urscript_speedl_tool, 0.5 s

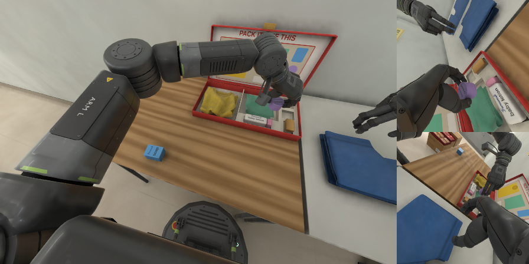R 486 323 209, 0 100 0, -96 0 28, 63, tips 15 8 125, 24 85 126, 7 86 125, -10 41 66, -21 39 60. L 273 350 360, 12 91 39, -95 0 30, 37, tips 15 -22 124, 24 -75 126, 6 -74 125, -10 -42 56, -22 -42 51. Base. Camera 458, -3 83 56, 100 4 0

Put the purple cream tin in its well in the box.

speedl(in_tool([0.009, -0.015, -0.002, 0.00, 0.00, 0.00]), a=5) # right
rq_move(85) # right
set_thumb([0.000, 0.000, 0.000]) # right
set_index([0.000, 0.000, 0.000]) # right
set_middle([0.000, 0.000, 0.000]) # right
set_ring([0.000, 0.000, 0.000]) # right
set_little([0.000, 0.000, 0.000]) # right
speedl(in_tool([-0.024, -0.119, 0.060, 0.00, -0.01, -0.03]), a=5) # left
rq_move(196) # left
set_thumb([0.000, 0.000, 0.000]) # left
set_index([0.000, 0.000, 0.000]) # left
set_middle([0.000, 0.000, 0.000]) # left
set_ring([0.000, 0.000, 0.000]) # left
set_little([0.000, 0.000, 0.000]) # left
set_base([0.000, 0.000, 0.000])
